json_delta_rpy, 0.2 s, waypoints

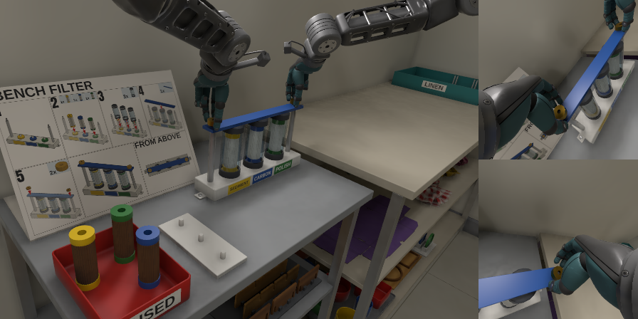R 262 -214 198, 1 -1 -100, 77 -64 1, 38, tips 15 21 124, 24 74 125, 6 74 125, -10 40 64. L 260 96 198, -1 -1 -100, -89 45 0, 38, tips 15 -20 124, 24 -73 125, 6 -74 125, -10 -41 64. Base. Camera -324 630 487, 61 -66 -44, -70 -71 9

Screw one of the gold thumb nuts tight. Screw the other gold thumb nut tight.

{"right": {"position": {"x": -0.5, "y": -1.3, "z": 1.0}, "rotation": {"roll": -0.1, "pitch": 0.5, "yaw": 29.0}, "thumb": {"thumb_x": 0.4, "thumb_y": -0.1, "thumb_z": 0.0}, "index": {"index_x": 0.0, "index_y": -0.2, "index_z": 0.0}, "middle": {"middle_x": 0.0, "middle_y": 0.1, "middle_z": 0.0}, "ring": {"ring_x": 0.0, "ring_y": 0.0, "ring_z": 2.0}}, "left": {"position": {"x": 1.5, "y": -0.3, "z": 1.0}, "rotation": {"roll": 0.6, "pitch": -0.4, "yaw": 30.0}, "thumb": {"thumb_x": 0.1, "thumb_y": 0.2, "thumb_z": 0.0}, "index": {"index_x": 0.2, "index_y": -0.7, "index_z": 0.0}, "middle": {"middle_x": -0.2, "middle_y": 0.0, "middle_z": 0.0}, "ring": {"ring_x": 0.0, "ring_y": 0.5, "ring_z": 2.0}}, "base": {"forward": 0.0, "left": -0.1, "turn_left": 0.0}}
